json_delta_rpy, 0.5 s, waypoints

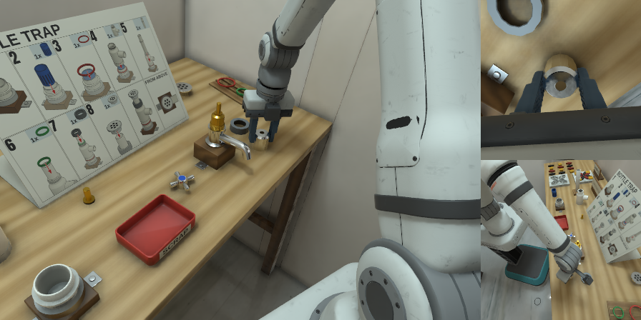R 542 -178 852, 0 0 -100, -36 -93 0, 39. Camera 51 268 1332, 59 -47 -65, -53 -84 12

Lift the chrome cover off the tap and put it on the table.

{"arm": {"position": {"x": -0.2, "y": 0.0, "z": -0.2}, "grip": 0.48}}
